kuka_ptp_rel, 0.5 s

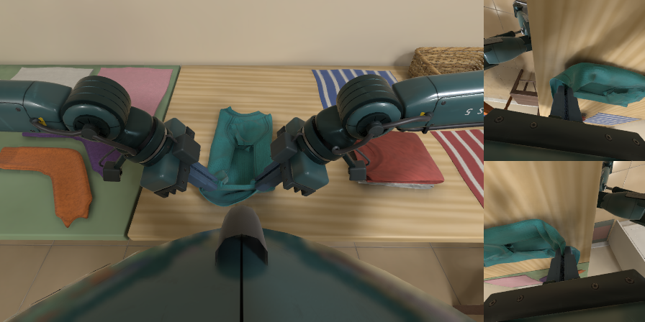R joints 100 46 -108 131 -89 45 -7, 331 -39 75, 3 54 -84, -100 1 -3, 4. L joints 97 51 -105 133 -91 48 -10, 330 59 76, 5 -53 -85, 100 0 6, 3. Torso joints 306. Base. Head 0 52. Camera 104 0 427, 62 0 -79, 0 -100 0

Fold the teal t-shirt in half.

R: PTP_REL {A1 1.42, A2 -1.38, A3 4.62, A4 -10.24, A5 14.77, A6 5.87, A7 -11.52}
R: GRIP(0.0)
L: PTP_REL {A1 1.91, A2 -2.80, A3 4.31, A4 -10.99, A5 14.91, A6 5.00, A7 -11.42}
L: GRIP(0.0)
